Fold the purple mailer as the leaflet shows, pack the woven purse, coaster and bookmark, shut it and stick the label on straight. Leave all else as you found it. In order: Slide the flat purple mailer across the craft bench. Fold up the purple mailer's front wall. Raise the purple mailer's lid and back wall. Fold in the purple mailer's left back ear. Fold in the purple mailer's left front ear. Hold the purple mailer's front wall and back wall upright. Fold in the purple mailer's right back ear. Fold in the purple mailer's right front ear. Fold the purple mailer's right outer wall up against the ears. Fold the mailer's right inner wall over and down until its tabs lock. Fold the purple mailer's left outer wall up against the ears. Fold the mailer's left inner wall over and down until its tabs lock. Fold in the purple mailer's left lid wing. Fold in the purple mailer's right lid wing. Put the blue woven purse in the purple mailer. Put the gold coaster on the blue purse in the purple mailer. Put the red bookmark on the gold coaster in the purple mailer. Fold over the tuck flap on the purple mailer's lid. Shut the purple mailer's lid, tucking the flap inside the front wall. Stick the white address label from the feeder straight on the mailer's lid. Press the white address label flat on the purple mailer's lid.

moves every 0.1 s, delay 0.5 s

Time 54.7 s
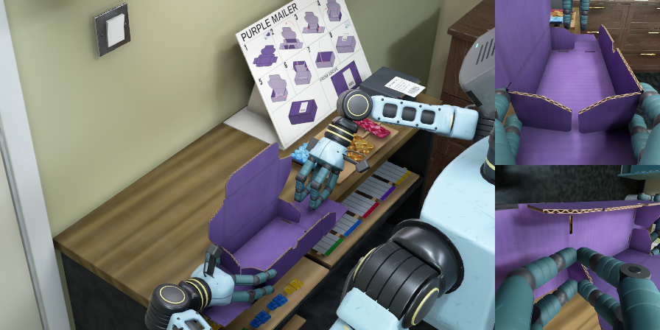C537 R531749554456574449456433440000t519493631i519506631m481507630r481494631e632720575 L497759510559529575578501438112t518561631i519433630m481434631r481562633e514742410

R498537496
R489528500
R482515505
R477507508
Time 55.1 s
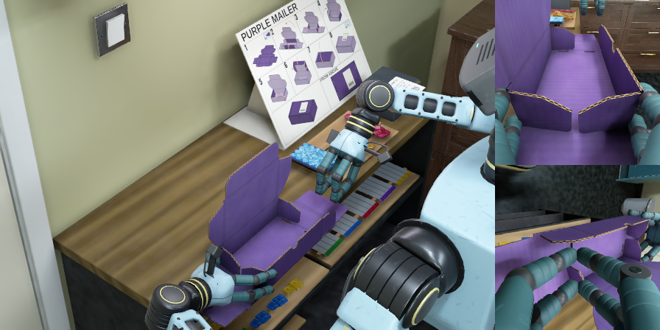C537 R544747551457574448454433442000t519493631i519506631m481507630r481494630e643718574 L497759510559529575579501438112t518561631i519433630m481434631r481562633e514742410

R474503508t500508496i500487494m500487494r500513494
R473501505t500514492i500478487m500478487r500522487
R473500498t500518490i500473483m500473483r500527483
R474500491
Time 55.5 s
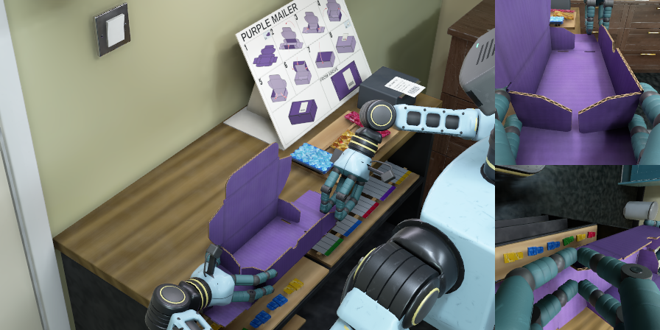C537 R543759550458574447454433442000t519493631i519506630m481507630r481494630e641722572 L497759510559529575579501438112t518561631i519433630m481434631r481562633e514742410

R479500489
R486500490m500474484
Rt500515492i500478487m500478487r500523486
Rt500508496i500488493m500488493r500514492
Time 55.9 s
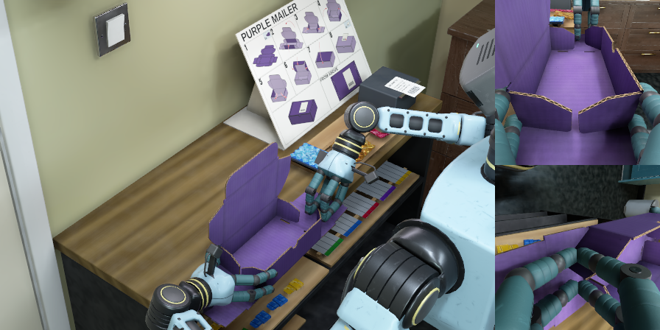C537 R534760553459574447454433442000t519494630i519505630m481506630r481495630e631724572 L497759510559529576579501439112t518561631i519433630m481434631r481562633e514742409

R498500496t500502499i500498499m500498499r500505498 L504502501
R501498499t500501500i500500499m500500499r500503499
R513492511t500497500i500506501m500506501r500498499e512492506
R527485524499500500500t500488501i500516502m500516502r500488500
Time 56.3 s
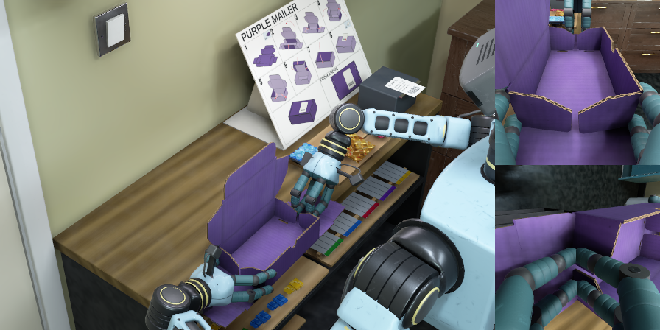C537 R528760550459574447454433441000t519494630i519503629m481504629r481494631e626725571 L497759510558529576580501439112t518561631i519433630m481434631r481562633e515742409

R544476529497500502500t500482500i500521501m500521501r500482500
R553470526494500504500m500517501
R551470517494500505500t500493500i500510500
R543475510494500504500m500503500r500497500
R527484504496499503500t500501500
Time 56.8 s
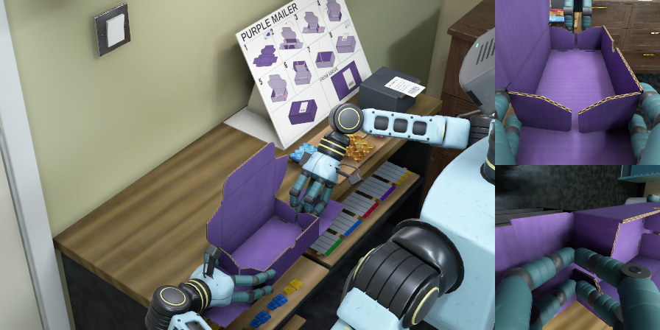C537 R529758552458574447454433442000t519491631i519507630m481507630r481492631e630723573 L497759509558529576579501439112t518561631i519433630m481434631r481562633e515742409

Ri500499500m500499500
R505497500t500501500r500501500
Rt500501500
Rm500499500
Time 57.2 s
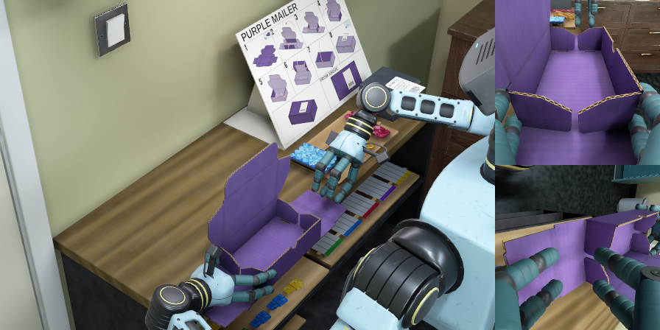C537 R546749560455569444457428446034t519474631i519525631m481525631r481475631e646717574 L497759510559529575579501438112t518561631i519433630m481434631r481562633e514742409

Rr500501500
R505505502499500500500t500501500i500499500m500499500r500501500
R512514508497500501500
R517527512496500503500
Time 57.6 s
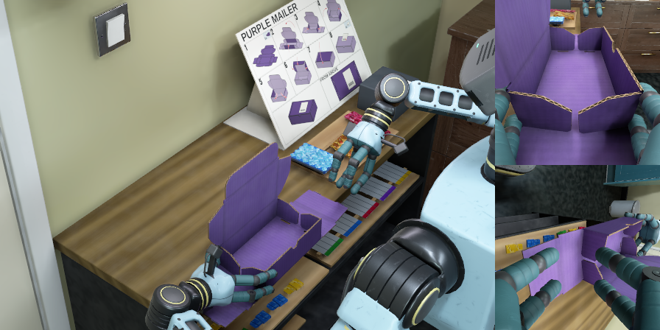C537 R551746561454567442459426447033t519475631i519524631m481525631r481475631e650716574 L497759510559529575579501438112t518561631i519433630m481434631r481562633e514742409

R517538512494500505500
R512542507492500506500
R504539500491500507500
R496527492491500507500
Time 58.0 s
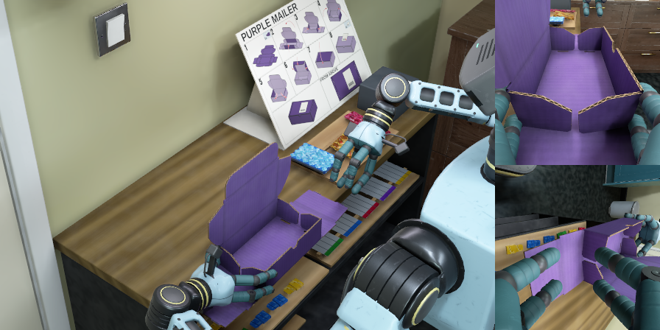C537 R552748562454566441459425448031t519477631i519524631m481524631r481476631e651716573 L497759510559529575579501438112t518561631i519433630m481434631r481562633e514742409

R490510485491500507500
R488491486493500505500e495506498
R488476492e496497504
R486471501498500502500
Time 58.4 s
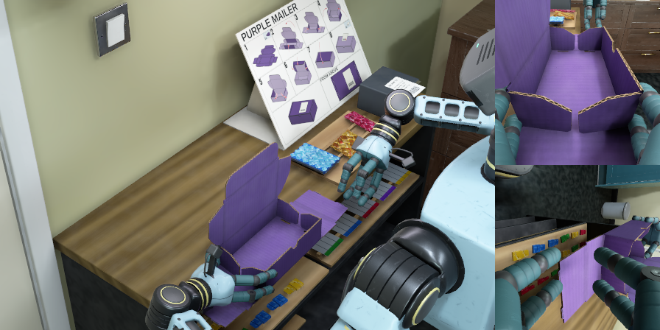C537 R556761564450557435465418455030t519477631i519523631m481523631r481477631e654720570 L497759510559529575579501438112t518561631i519433630m481434631r481562633e514742409

R480475510
R476480514
R476482513r500502499
R478479507499500501500t500503499i500496499m500496499r500506498
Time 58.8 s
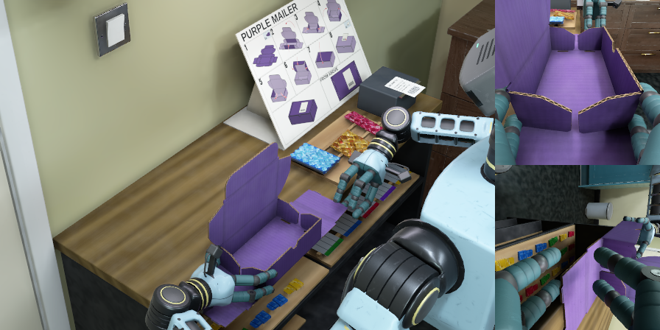C537 R552760560446548430470412462030t519477631i519523631m481523631r481476631e652723569 L497759510559529575579501438112t518561631i519433630m481434631r481562633e514742409

R481474500497501503500t500511497i500485496m500485496r500517495
R484470492493501505500t500518493i500475490m500475490r500526489 L502502501499501500500
R485469486490501508500t500518493i500475489m500475489r500526489
R484472480487500510500t500513495i500481491m500481491r500521490
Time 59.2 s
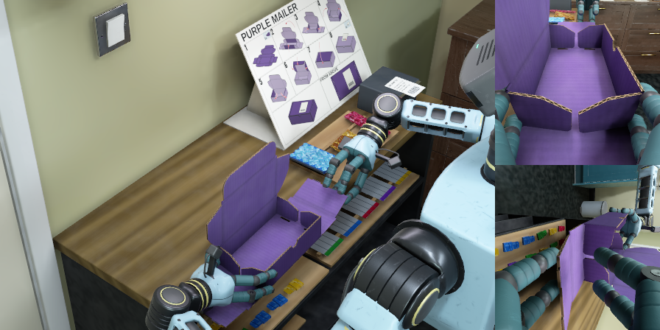C537 R545753564446547430471412463031t519476631i519523631m481523631r481476631e644723571 L497759510559529576579501439112t518561631i519432630m481434631r481562633e515743409

R481477475486500512500t500510497r500518492
R480485473484500513500m500485493
R480493474483500514500i500484492m500484492e487521484
R485504478484500512500i500483491m500482491
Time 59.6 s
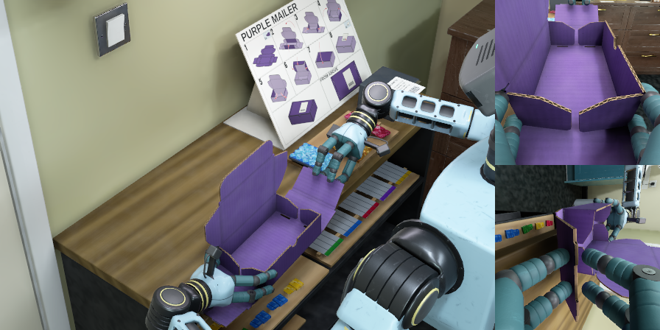C537 R539743563444540428475408469001t519490627i519507626m481507626r481491626e640724572 L497759510559528576579500439112t518561631i519432630m481434631r481561633e515743409

R490516486488500509500t500508497m500482490r500517492 L502502500
R494525490t500503499i500489495m500489495r500508497
R495528490497500502500t500499501i500498499m500498499r500499501 Lt500478504i500538507m500536505r500468503
R494526489500500499500t500496502i500500499m500500499r500496502
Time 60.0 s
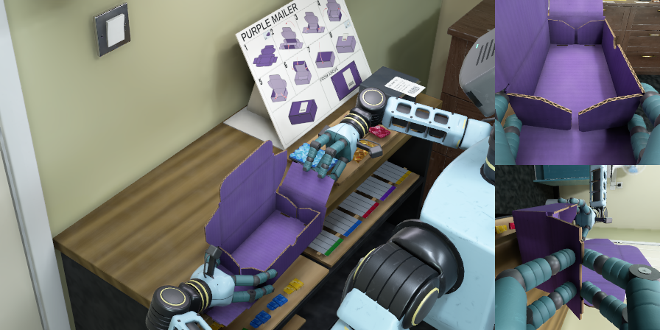C537 R532737554440518422489402486002t519491627i519509628m481509628r481491627e636730568 L497759510559528576579500439112t518561631i519432630m481434631r481561633e515743409

R494521489503500498500t500493502i500501499m500501499r500492503
R495514491506500496500t500486503i500509500m500510500r500485504
R496508492509500493500t500482503i500514501m500514501r500481504
R497503494512500491500t500481503i500516501m500516501r500480504
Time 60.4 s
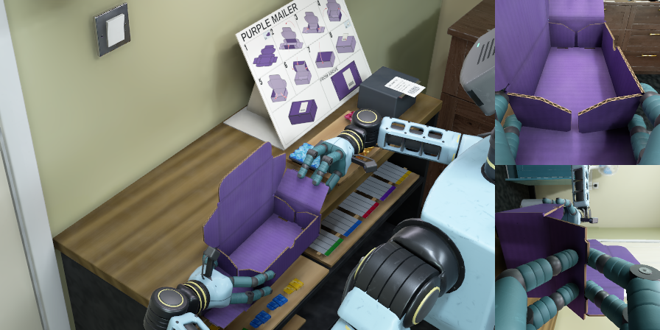C537 R531742553439506421496400495003t519493625i519512629m481512629r481494624e634734564 L496759509558529576579500439112t518561631i519432630m481434631r481561633e514742409

R497502494514500489500t500483503i500510501m500509501r500484503
R497501495512500491500t500486503i500504501m500503501r500484503
Rt500500501i500500501r500489502
Rt500502500i500498500m500498500r500498501
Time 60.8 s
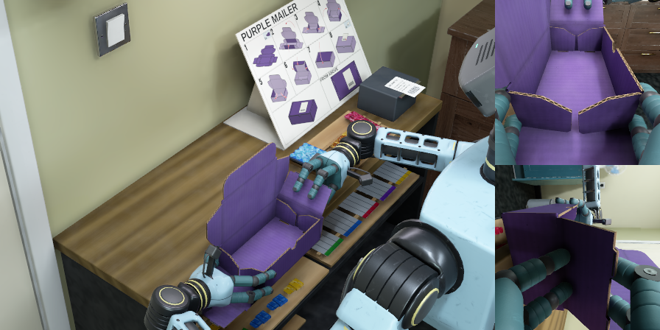C537 R529748550439513422492401490021t519483628i519519629m481520629r481483628e633735563 L497759509559529575579500439111t518561631i519433630m481434631r481562632e514742409

Rt500512498i500486497m500487497r500517497
R500500499t500518495i500476492m500476492r500531491
Rt500521494i500472490m500473490r500534489 Li500535506r500467504
Rt500513497i500484495m500484495r500523493
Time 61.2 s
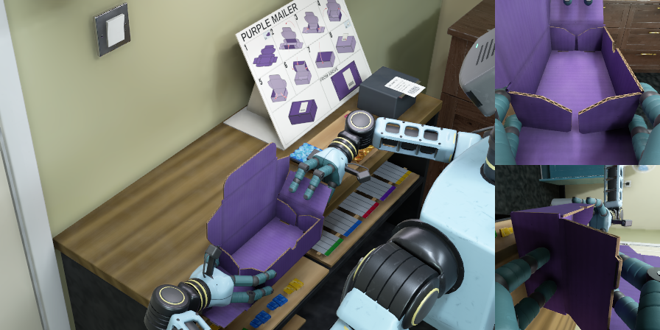C537 R528748549441530425481405476047t519465632i519528631m481528631r481467631e633731567 L497759509559529575579500439111t518561631i519433630m481434631r481562632e514742409

Rt500505500i500494499m500494499r500514497
Rt500498502i500501502m500501502r500504501
Rt500496503i500504503m500504503r500498503
Rt500495502i500505502m500504502r500497502
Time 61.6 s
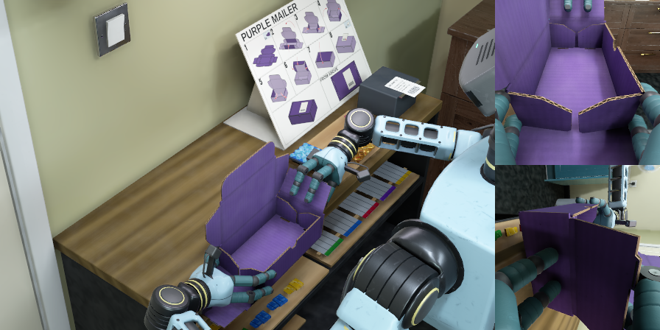C537 R528749549441531425480405476012t519482628i519510626m481511626r481482628e633731567 L497759509559529576579500438112t518561631i519433630m481434631r481562632e514742409

Rt500499501i500502501m500501501r500499502
R500499498498499501500t500496502i500506502m500506502r500495503
R500497499496499503500t500488502i500516503m500517503r500484504
R501494501494499505500t500481501i500525502m500525502r500475503
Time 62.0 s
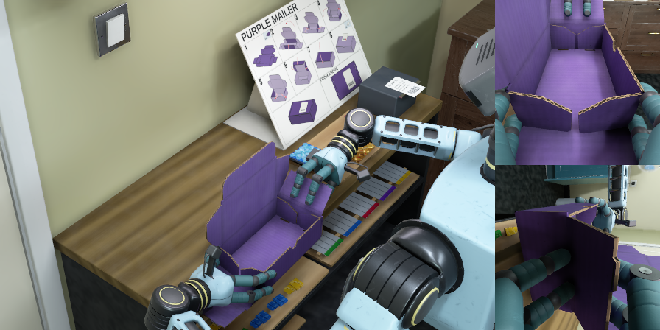C537 R528748549441531425481405476008t519485628i519509627m481509628r481489627e633731567 L497759509559529575579500438112t518561631i519433630m481434631r481562632e514742409

R503492503493499505500t500496500i500509501m500509501r500490502
R507490509495499504500t500497500i500507500m500507500r500488501
R512487515r500493501e507494505
R514480518497500502500e508491507
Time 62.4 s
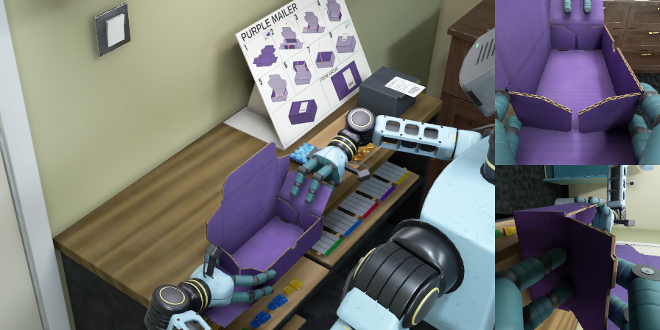C537 R528748549441529425482404477021t519479631i519516630m481516630r481485629e633731567 L497759509559529575579500438111t518561631i519433630m481434631r481562632e514742409

R513475516497500502500i500495500m500495500r500504500e508491507
R507476508496500503500i500495500m500495500r500505500e504495504
R500482499496500503500i500491500m500491500r500512500
R493489490495500504500i500488500m500488500r500502500
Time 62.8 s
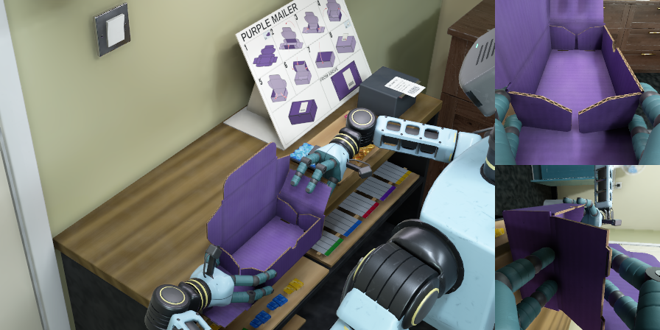C537 R529744551440521423487402483043t519470631i519529631m481529631r481469631e634732566 L497759509559529575579500438111t518561631i519433630m481434631r481562632e514742409

R489495485495500504500t500506499i500492498m500492498r500508498
R487500481494500505500t500509499i500493498m500493498r500509498
R486504480494500505500t500510498i500494497m500494497r500512497
R490508485495500504500t500508499i500493498m500493498r500512498
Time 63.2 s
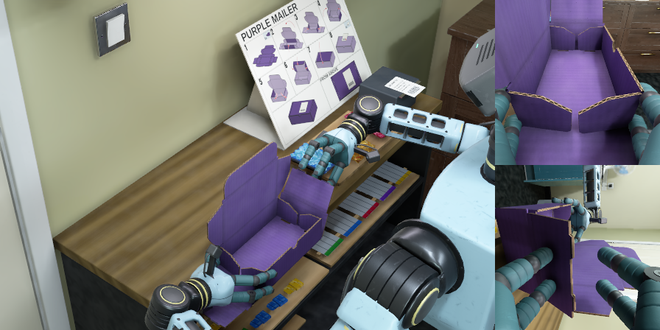C537 R532737555440517422489401487040t519469631i519525631m481525631r481471631e636729568 L497759510559529575579500438111t518561631i519433630m481434631r481562632e514742409

R495511492t500507498i500492497m500492497r500511497
R500516499t500507499i500491498m500491498r500509498
R503519502500500499500t500507499i500491498m500491498r500509498
R503519503505500496500t500505500i500493498m500492498r500508498
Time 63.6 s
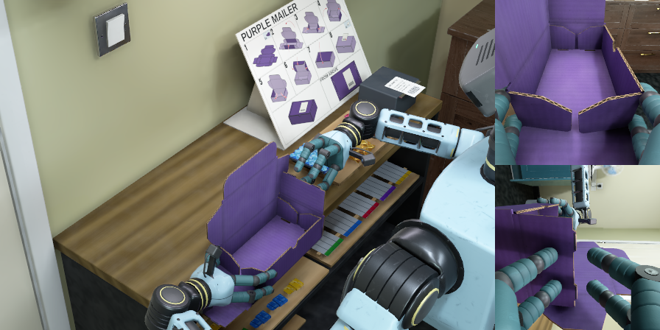C537 R528736550439509421495400493022t519477630i519515629m481516629r481479630e633733565 L497759509559529575579500438112t518561631i519433630m481434631r481562632e514743409

R503517503510500493500t500504500i500495498m500495498r500507498
R501514501511500492500t500498501i500502500m500501500r500501499
R500512499510500492500t500493503i500509503m500508503r500494502
R498510496509500493500t500483504i500521505m500520504r500481504 Li500534507r500466504
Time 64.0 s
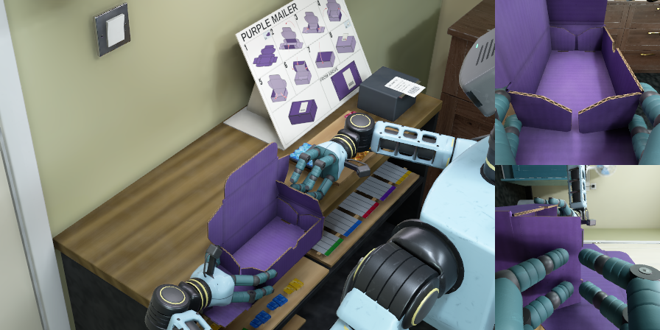C537 R527740548439506421496400496003t519487628i519506627m481506627r481490627e631735563 L497759510559529575579500438111t518561631i519433630m481434631r481562632e514742409

R497508494508500494500t500480504i500521504m500520503r500479504
R496507492510500492500t500477504r500476504e498490508
R495506492512500491500t500478504m500509501r500478504e497487511
R495506493510500492500t500475504i500504500r500476504e497489509
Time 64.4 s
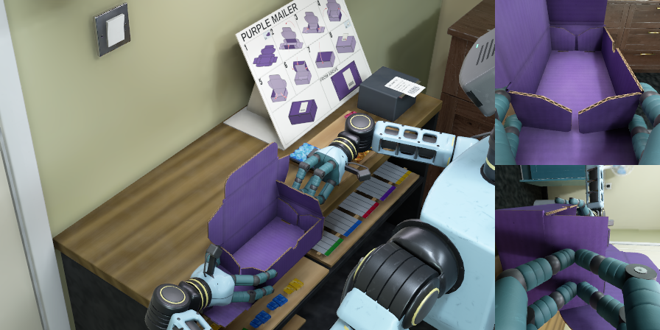C537 R528746549440519422488402485000t519491627i519506627m481507628r481493627e632733565 L497759510559530575579500438111t518561631i519433630m481434631r481562632e514742409

R496508494506500495500t500473504i500503500r500473504e497496504
Rt500470504r500471504e498501500
Rt500469504i500501500r500469504
Rt500467504r500467504
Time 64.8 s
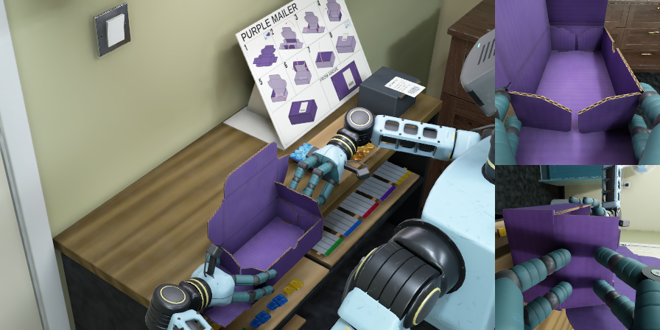C537 R527746548442532425480405475023t519486627i519525631m481526631r481486627e632730568 L497759510559530575579500438112t518560631i519432630m481434631r481561633e514742410

Rt500465503i500499500r500465503
R498510496502500498500t500487504i500496500m500496500r500487504
R499506497506500495500t500494503r500493503
R501501498510500491500t500495503i500496500m500495500r500495503
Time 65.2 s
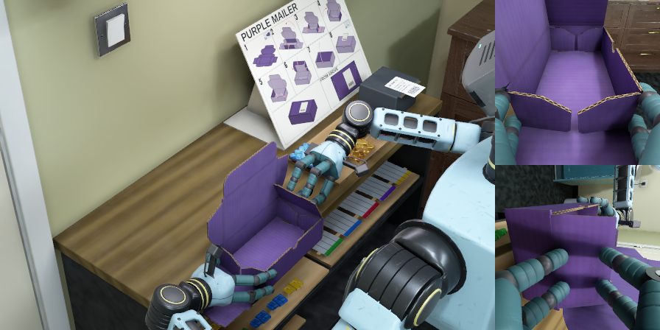C537 R527746548443538427477407470029t519483628i519528631m481527631r481483628e632728570 L497759509559529575579500438112t518560631i519432630m481434631r481561633e514743410

R502495499514500489500t500496503i500496499m500495499r500498502
R503492501516500488500t500496502i500496499m500495499
R504493502516501488500t500496501i500499500m500498499r500496501
R503497502514501490500t500491501i500507501m500506501r500489502
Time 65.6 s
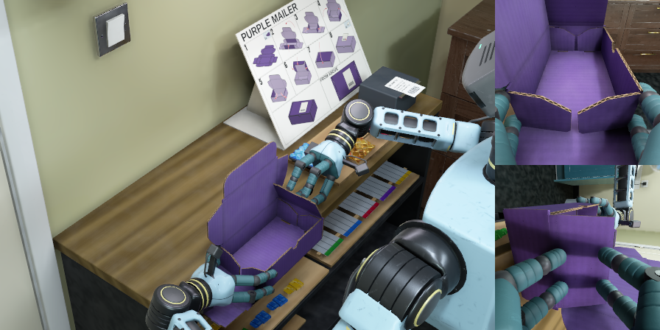C537 R527746548444541428475409468025t519484628i519525631m481526631r481484628e632727570 L497759509559529575579500438112t518560631i519432630m481434631r481561633e514743410

R502503501510500492500t500489501i500509501m500510501r500487501
R501507500504499497500i500510501m500509501
R501509499496499503500i500508501m500507500
R500510499490500508500t500502500i500502501m500501500r500501500 Li501534506m501536506r501465504
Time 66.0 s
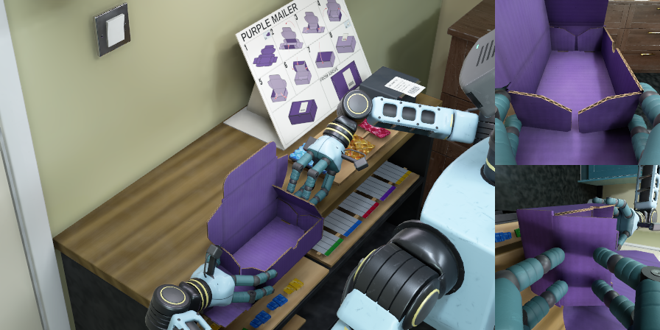C537 R528744548451559437463420453026t518480630i519522630m481521630r481482630e630721574 L497759509559529575579500438112t518561631i519433630m481434631r481561633e514743409

R499509498486501511500
R498507496486501510500i500498500m500498500
R497505495488500509500i500497500m500498500
R497503495492500507500i500497500
